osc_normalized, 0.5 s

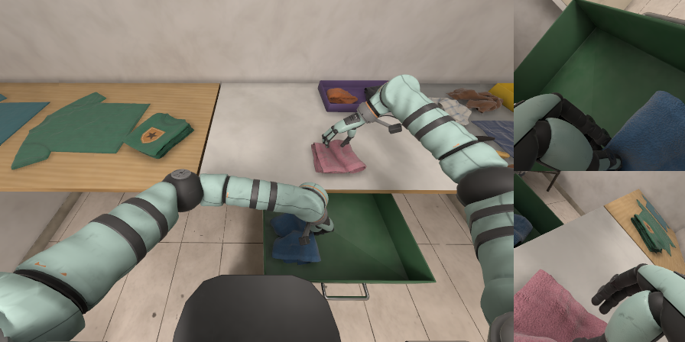R 573 -271 903, 0 0 -100, 2 100 0, 39, tips 13 13 104, 18 65 105, 3 65 105. L 318 -183 765, 0 20 -98, 2 98 20, 3, tips 14 -27 105, 18 -43 105, 3 -42 105. Base. Head 0 45. Camera 156 -2 1327, 58 0 -81, 0 -100 0

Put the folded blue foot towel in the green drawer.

[0.000, 0.000, 0.000, 0.000, 0.000, 0.000, 0.02, 0.000, 0.000, 0.000, 0.000, 0.000, 0.000, 0.000, 0.000, 0.000, -0.001, -0.155, -0.106, 0.120, 0.005, 0.000, 1.00, 0.000, 0.000, 0.000, 0.000, 0.000, 0.000, 0.000, 0.000, 0.000, 0.000, 0.000, 0.000, 0.000, 0.000]
